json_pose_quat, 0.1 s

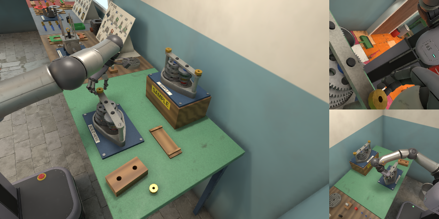R 460 -15 140, 0 1 -100, -97 -23 0, 36, tips 12 15 104, 20 63 106, 5 63 105, -8 34 55. Base. Camera 301 -685 636, 46 59 -67, 84 -54 10
{"arm": {"position": [0.460, -0.015, 0.140], "rotation": [0.006, -0.784, 0.621, 0.005], "gripper": 0.036, "thumb": [0.012, 0.015, 0.104], "index": [0.020, 0.063, 0.106], "middle": [0.005, 0.063, 0.105], "ring": [-0.008, 0.034, 0.055]}, "base": [0.000, 0.000, 0.000]}

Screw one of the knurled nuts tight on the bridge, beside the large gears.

{"arm": {"position": [0.460, -0.015, 0.141], "rotation": [0.002, -0.929, 0.369, -0.002], "thumb": [0.013, 0.015, 0.104], "index": [0.020, 0.064, 0.106], "middle": [0.005, 0.064, 0.105]}}
